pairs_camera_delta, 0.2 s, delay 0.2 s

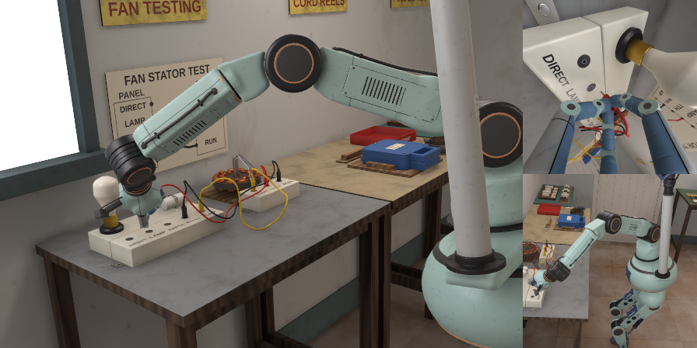R -262 85 1266, -7 44 90, -12 -89 43, 1, tips 0 -6 142, 9 2 143, -10 2 143. Base. Camera 517, -5 -96 -28

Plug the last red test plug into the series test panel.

position x=+1 y=+3 z=-2 rotation rx=-1.2 ry=-0.4 rz=-1.0 grip=+2 thumb thumb_x=+0 thumb_y=+9 thumb_z=-5 index index_x=-21 index_y=-7 index_z=-14 middle middle_x=+22 middle_y=-7 middle_z=-15 | base forward=+0 left=+0 turn_left=+0.0
